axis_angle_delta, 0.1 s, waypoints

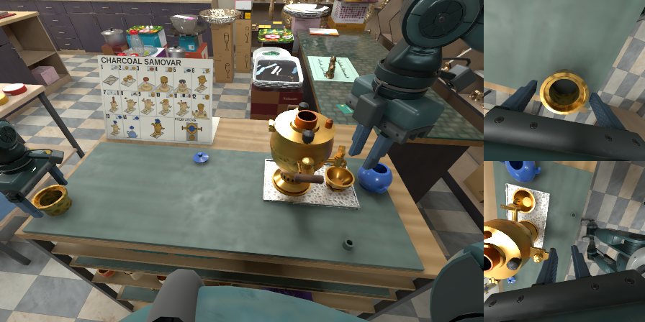R 334 -289 285, -1 -1 -100, -99 -10 1, 26. L 583 401 59, 0 2 -100, -97 25 0, 96. Base. Head -13 44. Camera 109 -19 544, 70 -17 -70, -23 -97 0

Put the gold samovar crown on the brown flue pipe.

right rotation: 0.67 0.42 0.62 0.4
left position: 0.0 0.0 0.0; rotation: 0.89 -0.33 0.30 0.1; gripper: 5.6
base: 0.0 0.0 0.0
head: 1.1 0.0
